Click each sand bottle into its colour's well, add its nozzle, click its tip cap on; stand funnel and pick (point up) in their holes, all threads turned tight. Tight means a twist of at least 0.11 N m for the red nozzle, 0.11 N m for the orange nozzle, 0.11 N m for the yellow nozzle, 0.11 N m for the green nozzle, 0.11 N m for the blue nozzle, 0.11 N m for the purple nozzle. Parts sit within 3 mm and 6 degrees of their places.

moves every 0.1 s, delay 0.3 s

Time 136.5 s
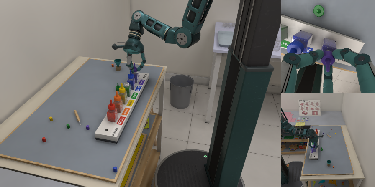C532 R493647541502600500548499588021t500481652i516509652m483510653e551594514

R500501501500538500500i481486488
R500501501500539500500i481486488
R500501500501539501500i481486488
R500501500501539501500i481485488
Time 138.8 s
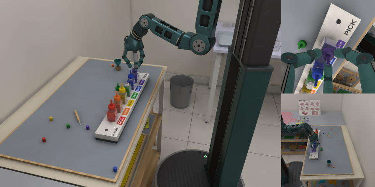C532 R492640542503600500595497469035t500474652i522513652m477513652e563597504

R469510503501456484500m501500500
R466509501500454486500
R467508498498453490500
R469507496496453492500
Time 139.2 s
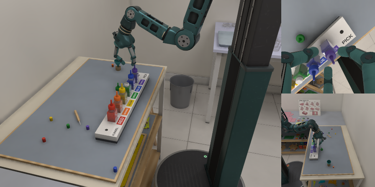C532 R483638544522597512595476520044t500470652i526515653m473516652e545593512

R473507494494453495500
R478509492492453497500
R488514490488454499500
R497519489485455502500
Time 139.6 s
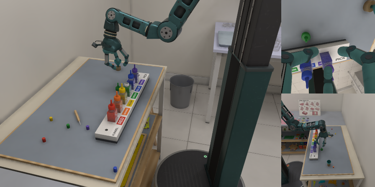C532 R470641543523595523558468575044t500470652i526515653m474515652e528586518

R508524487482457506500
R515527485481461508500
R513526487485473506500
R507522492491486503500
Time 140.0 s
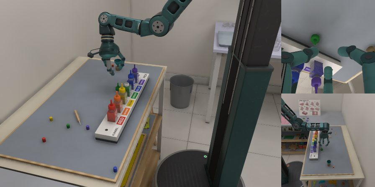C532 R468650537505599511493490599044t500470652i526515653m474515652e524583521

R501513497
hold
hold
hold
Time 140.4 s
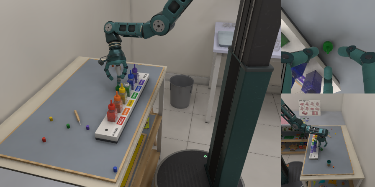C532 R471658533500600500475500597044t500470652i526515653m474515652e524582523

R500500500500500501500
R500500500
R501506501i499499500
R500516501t500504499i493496498m506497498
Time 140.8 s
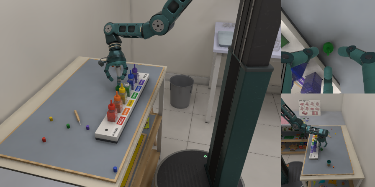C532 R471658533499600500475500597044t500470652i526515653m474515652e524583523

R500522501t500501500i498499500m501499500
R500522500t500503499i496498498m504498499
R500519500t500508498i490494496m510494497
R500514500t500501500i498499500m501499500
